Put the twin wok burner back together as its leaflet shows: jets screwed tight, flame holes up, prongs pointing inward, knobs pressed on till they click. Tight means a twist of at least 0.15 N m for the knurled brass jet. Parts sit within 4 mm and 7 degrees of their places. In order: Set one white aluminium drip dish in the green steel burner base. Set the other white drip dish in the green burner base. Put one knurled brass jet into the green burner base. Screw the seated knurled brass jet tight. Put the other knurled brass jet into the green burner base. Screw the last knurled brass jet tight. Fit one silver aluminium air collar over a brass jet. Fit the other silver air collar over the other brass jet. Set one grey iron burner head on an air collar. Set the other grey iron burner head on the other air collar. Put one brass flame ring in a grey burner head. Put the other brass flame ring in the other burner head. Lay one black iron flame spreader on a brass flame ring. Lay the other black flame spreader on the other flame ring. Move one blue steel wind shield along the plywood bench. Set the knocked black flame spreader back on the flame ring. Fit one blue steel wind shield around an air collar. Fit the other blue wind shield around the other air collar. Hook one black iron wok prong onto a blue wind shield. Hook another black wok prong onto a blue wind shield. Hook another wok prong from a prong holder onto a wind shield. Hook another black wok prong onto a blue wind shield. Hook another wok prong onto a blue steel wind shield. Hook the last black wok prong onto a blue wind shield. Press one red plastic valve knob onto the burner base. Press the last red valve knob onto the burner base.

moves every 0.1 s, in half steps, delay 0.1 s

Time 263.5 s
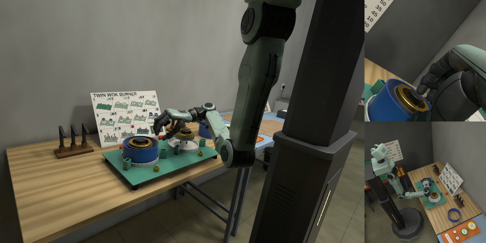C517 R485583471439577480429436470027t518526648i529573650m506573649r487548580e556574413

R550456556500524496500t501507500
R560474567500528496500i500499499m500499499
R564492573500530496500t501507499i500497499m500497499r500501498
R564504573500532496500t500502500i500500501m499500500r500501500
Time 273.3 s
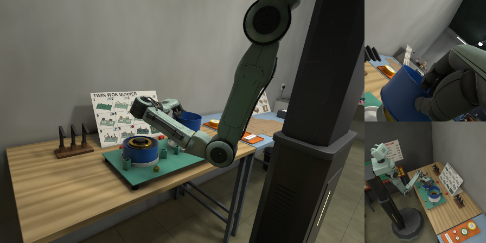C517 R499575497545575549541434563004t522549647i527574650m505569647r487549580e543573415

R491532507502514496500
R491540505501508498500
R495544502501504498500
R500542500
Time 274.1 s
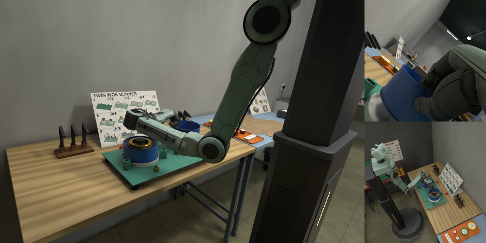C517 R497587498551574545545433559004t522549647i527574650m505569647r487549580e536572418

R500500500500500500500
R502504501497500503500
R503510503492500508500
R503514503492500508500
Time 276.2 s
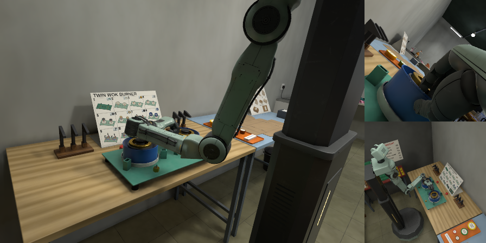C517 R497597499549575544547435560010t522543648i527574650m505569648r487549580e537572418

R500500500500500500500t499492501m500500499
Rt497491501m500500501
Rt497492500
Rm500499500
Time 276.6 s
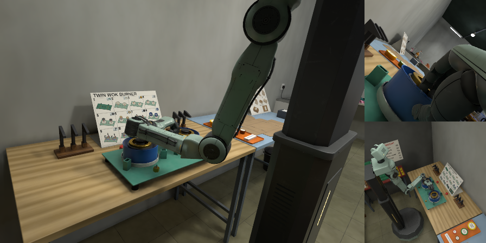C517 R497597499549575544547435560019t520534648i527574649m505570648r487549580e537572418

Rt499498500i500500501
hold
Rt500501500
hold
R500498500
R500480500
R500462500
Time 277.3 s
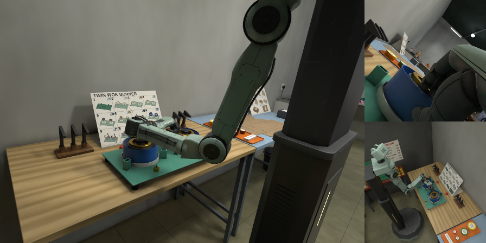C517 R497597499549575544547435560021t519531648i527574650m505569648r487549580e537572418

R500456500t500498500
R500460500t499496500
R500476500t499495500
R500492500t499495500
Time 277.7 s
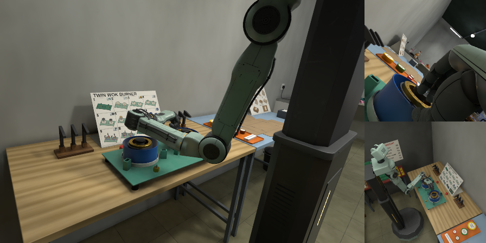C517 R497589499549576544547435560023t519530648i527574650m505569647r487549580e537572418

hold
hold
R504486521500500504500t501503501i504500500m503506503
R510472548500500511500t501507501
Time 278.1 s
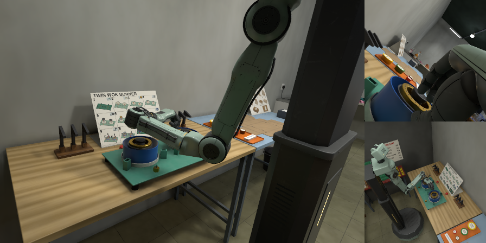C517 R497587499549576544547435560028t518525648i527574650m505569647r487549580e537572418

R517474573497500518500t501511501i503500500m503505502
R519480591497498523500t501507500
R521486603498498525500t500506500
R523492604498498525500
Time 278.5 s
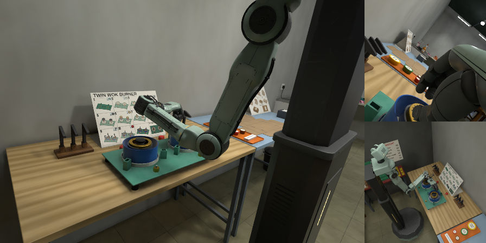C517 R501583516537583542556444562021t520535649i531574650m508575650r487549580e536571423

R523494604500498526500
R523496604500498526500
R523496604500496526500
R523498604500496526500
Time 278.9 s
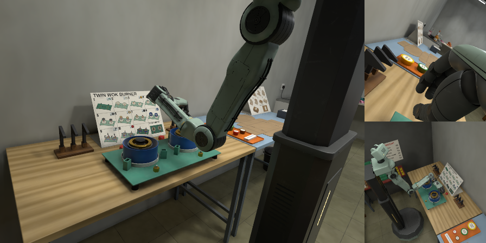C517 R505582540520590540565458563018t519537649i531574650m508575650r487549580e534569433

R523500604501498527500
R523500604501498527500
R521500603500498526500
R521498603501498527500
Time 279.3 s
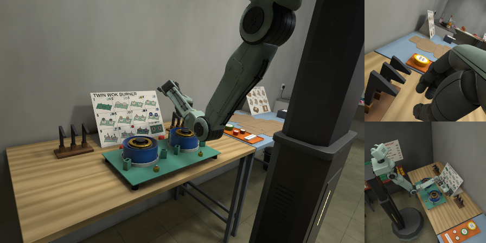C517 R509582563501592539571472565018t519537649i531574650m508575650r487549580e533565446

R523500604501498527500
R523500604501498527500
R523500604501498527500
R523500599502500525500
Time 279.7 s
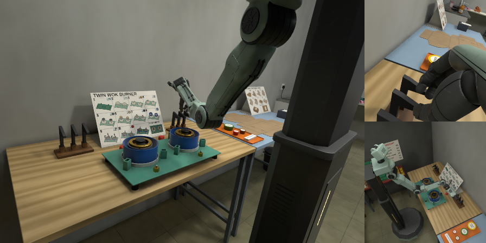C517 R513582586482590539574486566018t519537649i531574650m508575650r487549580e535557461

R519500587501500522500
R516500568501498518500
R510500537502500510500
R502500510
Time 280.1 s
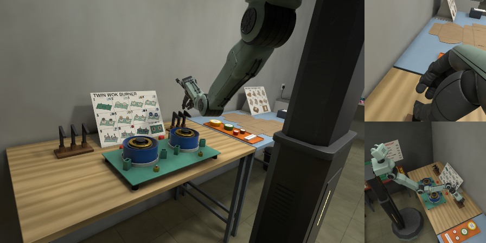C517 R517582603469587539575497566018t519537649i531574650m508575650r487549580e538548475

R498500499502500501500
hold
R500504500
R497524501
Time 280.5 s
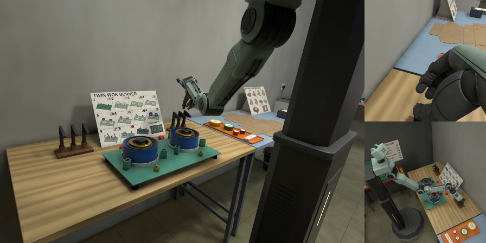C517 R517582604468586540575497566018t519537649i531574650m508575650r487549580e538547476

R498546499
R498554499
R498548499
R498528499
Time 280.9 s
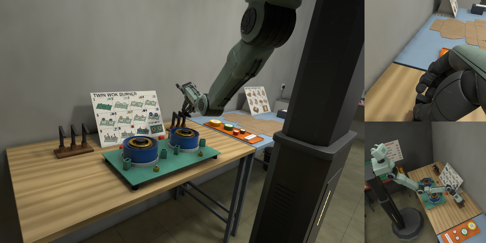C517 R516592604468586539575497566018t519537649i531574650m508575650r487549580e538548475

R501510498
hold
hold
hold
hold
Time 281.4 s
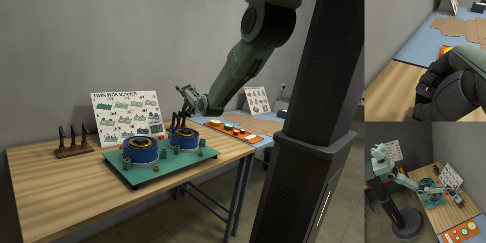C517 R516594604468586540575497566018t519537649i531574650m508575650r487549580e538548475

Rt500504500i500496500m500496500
Rt500505500i500494500m500495500
Rt500505500m500495500
Rt500505500i500494500m500495500
Rt500500499i500499500m500495500
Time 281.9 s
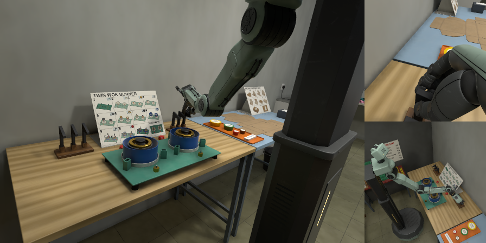C517 R516594604468586540575497566010t519541649i531570650m508570650r487549580e538548475

Rt500504499i499497499m500498499
Rt501513496i498494497m499496497r500500498
Rt502521493i498491496m499493496r500500496
Rt502522492i498490496m499491496
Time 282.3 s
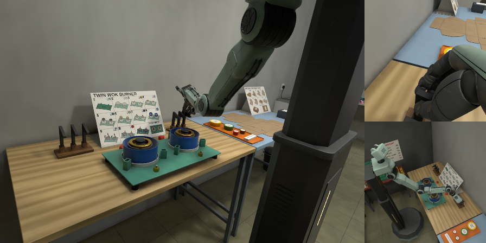C517 R516594604468586540575497566008t519542649i531568650m508569650r487549578e538548475

Rr500500497
R500492500r500500497
R500478500r500500497
R500464500r500500497
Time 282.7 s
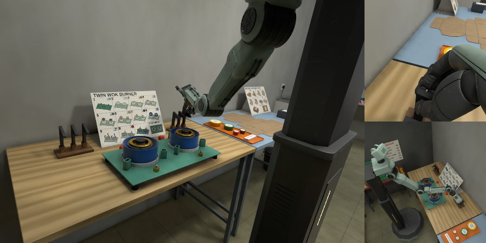C517 R516594603468586539575497566006t519543648i531568650m508569650r487549574e538548475

R500460500t503520493r500501497
R498458499
R498450499m499491495r500501497
R498432495500498500500
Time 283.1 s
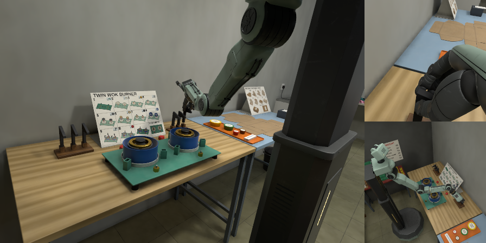C517 R516585604468586540575497566006t519543648i531568650m508569650r487550571e538548476

R497412488500496500500r500501497
R492402473500490500500
R488404458500484500500
R482418442499478502500
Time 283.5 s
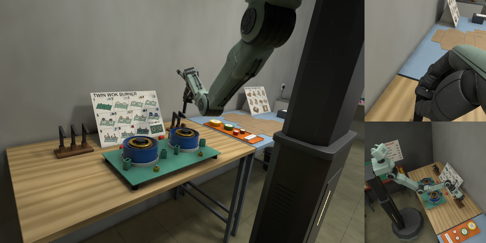C517 R515566599466586538571497570006t519543648i531568650m507569649r487551568e538548475

R473434427497472501500
R468452417498466499500
R467466410498464499500
R467482405498462499500
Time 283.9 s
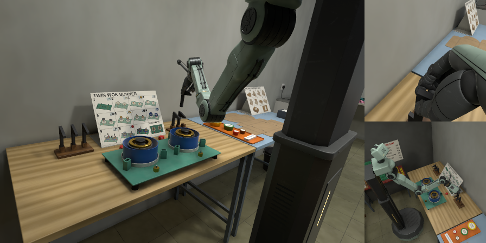C517 R508553582459586530555497584006t519543648i531568650m507569649r487551567e539553470

R466492402498462499500
R463500404497462501500
R463504404497462501500
R463506404498462499500
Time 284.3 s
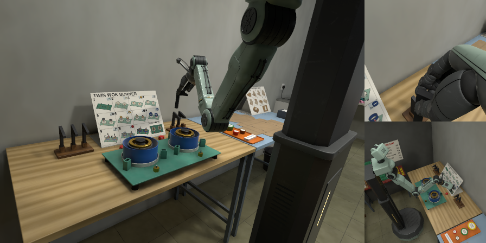C517 R500551561453586517530497595006t519543648i531568650m507569649r487551567e541560459

R463506404498462499500
R463504404498460499500
R463504404498460499500
R463506404497462501500
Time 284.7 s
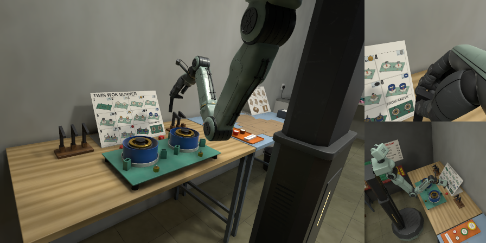C517 R492553539451587504501496600006t519543648i531568650m507569649r487551567e544565449

R463506404497462501500
R463506404498462499500
R463504404498462499500
R461504403498462499500
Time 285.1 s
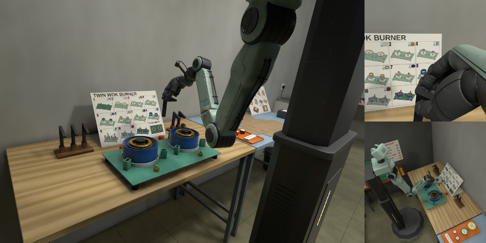C517 R484554517453588490474497596006t519543648i531568650m507569649r487551567e545569440

R461506403498462499500
R461506405498460499500
R463506404498460499500
R461504403497462501500
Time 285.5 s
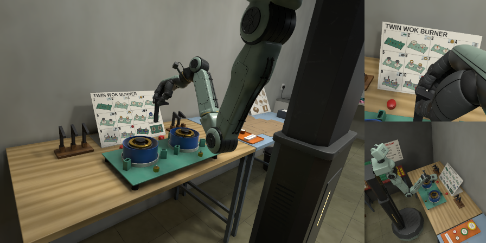C517 R476555495458588477447497585006t519543648i531568650m507569649r487551567e545571433

R461504403497462501500
R461504403498462499500
R461508403498462499500
R460512402498462499500
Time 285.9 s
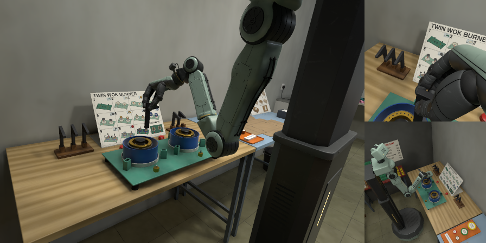C517 R468556473467588467426497567006t519543648i531568650m507569649r487551567e545572428

R460514402498462499500
R461522405500464500500
R464534408499466502500
R470544424497470501500
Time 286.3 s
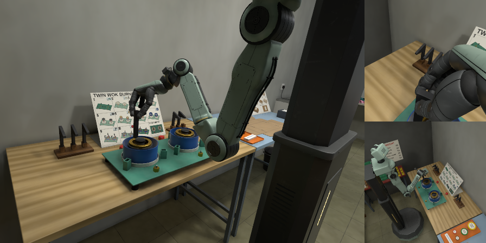C517 R459561452478589460410498544006t519543648i531568650m507569649r487551567e544573423

R479552447498480499500
R490544472497490501500
R498522490499496502500
hold
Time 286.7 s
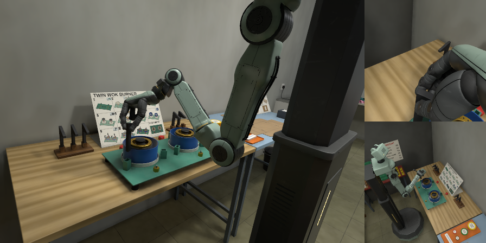C517 R456570442484588456405498531006t519543648i531568650m507569649r487551567e548574417

hold
R499514497498500499500
R497530497497500497500
R497534497
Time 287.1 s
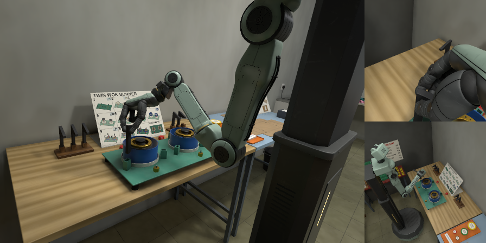C517 R456573441484588456405499531006t519543648i531568650m507569649r487551567e549574416

R497532497499500497500
R501528498
R502520501
R500510500
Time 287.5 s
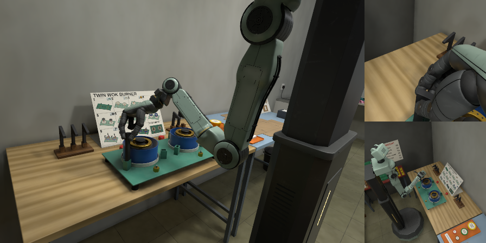C517 R455580441486588455405501531006t519543648i531568650m507569649r487551567e551574414

R500508500
hold
Rt501519493i498489496r500501500
R501504498
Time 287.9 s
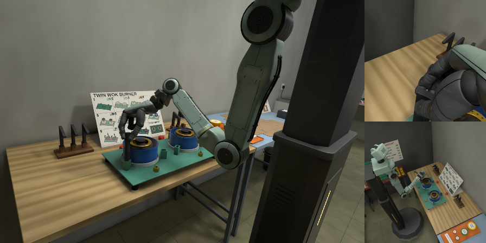C517 R455580441485588455405500531006t519543648i531568650m507569649r487551567e551574414

R503486499
R500468500
R499454502
R500454500
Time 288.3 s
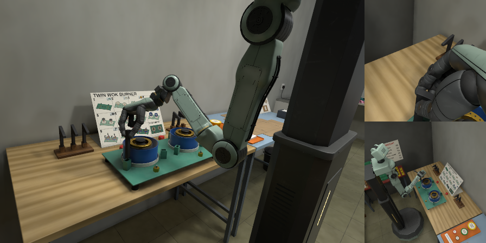C517 R455575441486588455405500531006t518543648i531568650m507569649r487552567e550574415

R500472500
R500490500
hold
hold
